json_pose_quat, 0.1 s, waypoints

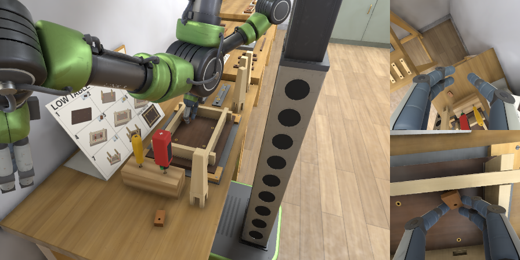R 249 -21 811, 12 -4 -99, -1 -100 4, 17, tips 0 -18 146, 12 19 146, -12 13 145. L 297 626 1116, 16 20 -97, 85 -53 3, 24, tips 0 32 145, 12 -8 146, -12 -8 146. Base. Camera -54 781 1413, 26 -75 -61, -94 -33 0
{"right": {"position": [0.249, -0.021, 0.811], "rotation": [0.021, 0.998, -0.002, 0.059], "gripper": 0.017, "thumb": [0.000, -0.018, 0.146], "index": [0.012, 0.019, 0.146], "middle": [-0.012, 0.013, 0.145]}, "left": {"position": [0.297, 0.626, 1.116], "rotation": [0.048, -0.867, -0.481, -0.117], "gripper": 0.024, "thumb": [0.000, 0.032, 0.145], "index": [0.012, -0.008, 0.146], "middle": [-0.012, -0.008, 0.146]}, "base": [0.000, 0.000, 0.000]}

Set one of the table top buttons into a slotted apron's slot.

{"right": {"position": [0.250, -0.021, 0.806], "rotation": [0.020, 0.998, -0.002, 0.056], "gripper": 0.002, "thumb": [0.000, -0.014, 0.144], "index": [0.012, 0.011, 0.144]}, "left": {"rotation": [0.046, -0.869, -0.479, -0.116], "index": [0.012, -0.009, 0.147], "middle": [-0.012, -0.009, 0.147]}}
